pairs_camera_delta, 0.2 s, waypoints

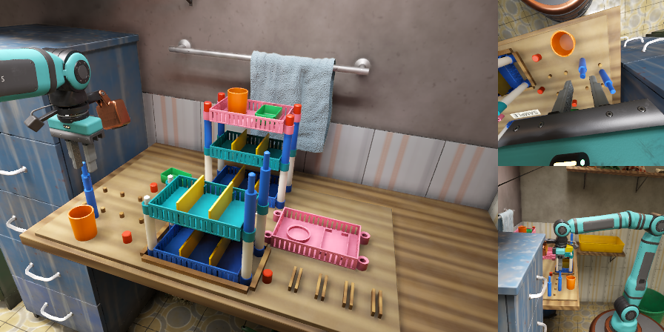R -394 -3 787, -4 87 48, -94 -19 27, 32. Camera 563, 5 -88 -48

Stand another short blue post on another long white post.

position x=-6 y=+5 z=+4 rotation rx=+0.1 ry=-0.1 rz=+0.3
